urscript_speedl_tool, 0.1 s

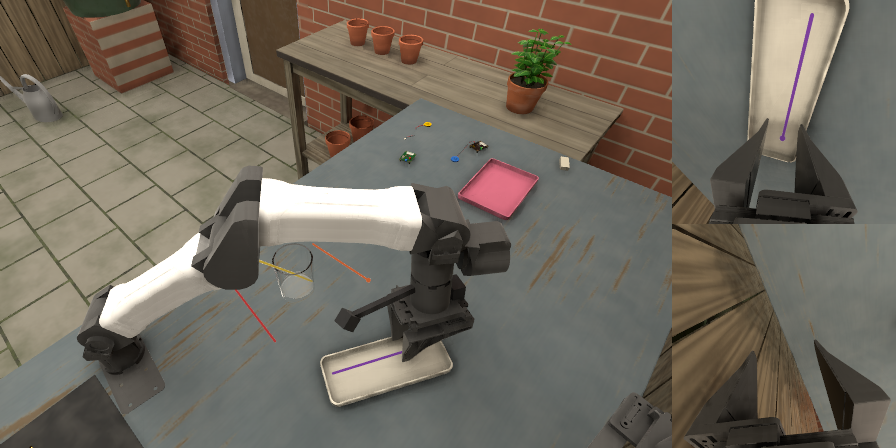R 263 511 61, -2 100 0, -62 -1 79, 75. L 85 599 305, 5 98 -17, -26 18 95, 39. Camera 1452, -2 72 69, 100 3 0

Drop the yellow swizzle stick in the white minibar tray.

speedl(in_tool([0.000, 0.000, 0.000, 0.00, 0.00, 0.00]), a=5) # right
rq_move(0) # right
speedl(in_tool([0.039, 0.046, -0.148, -0.05, -0.04, -0.08]), a=5) # left
rq_move(121) # left
